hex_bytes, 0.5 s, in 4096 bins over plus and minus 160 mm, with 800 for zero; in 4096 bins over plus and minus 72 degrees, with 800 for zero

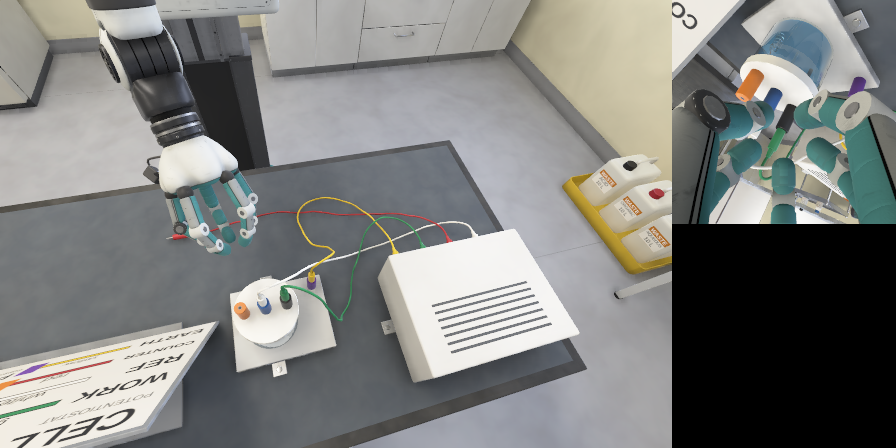R -132 417 217, 34 74 -58, 93 -18 32, 34, tips 0 -25 147, 24 -8 147, 15 20 147, -15 20 147, -24 -8 146. Base. Camera 1444, 6 86 51, 100 -6 0

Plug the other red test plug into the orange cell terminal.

99E5C9660920A91468C9C800800800800800800800800800800800800800800800800800800
